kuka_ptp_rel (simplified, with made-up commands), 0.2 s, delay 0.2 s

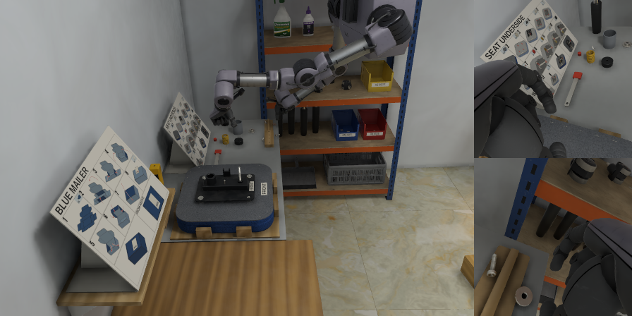R joints -13 19 68 -18 -66 129, 255 -542 45, 16 -4 -99, -42 -91 -3, 21, tips 15 22 108, 23 71 109, 5 44 74, -11 40 66, -27 37 59. L joints 58 -13 37 27 -88 -45, 627 22 340, -32 -5 -95, -44 89 10, 20, tips 16 -22 108, 23 -71 110, 5 -43 74, -11 -40 66, -27 -38 60. Torso joints 647. Base. Camera 868 1574 1143, -14 -84 -52, -98 21 -7

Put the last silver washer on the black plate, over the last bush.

R: PTP_REL {A1 3.21, A2 -0.81, A3 -6.43, A4 -1.51, A5 3.35, A6 0.71}
R: GRIP(15.9)
R: SET_thumb({thumb_x 0.0, thumb_y 1.1, thumb_z -0.5})
R: SET_index({index_x 0.0, index_y -1.6, index_z -0.5})
R: SET_little({little_x 0.0, little_y 0.0, little_z -1.0})
L: PTP_REL {A1 -0.06, A2 -0.02, A3 0.09, A4 -0.01, A5 -0.03, A6 0.02}
L: GRIP(19.8)
